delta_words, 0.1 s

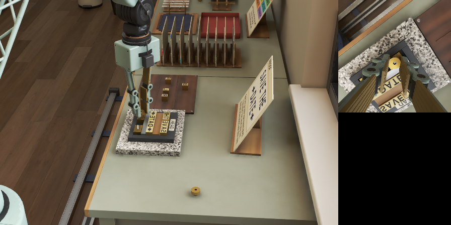R -112 855 1462, 0 100 0, 75 0 66, 23. Base. Camera 923, -1 51 86, 100 2 0

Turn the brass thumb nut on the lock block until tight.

R right 1 cw 21 close 11 B500500500
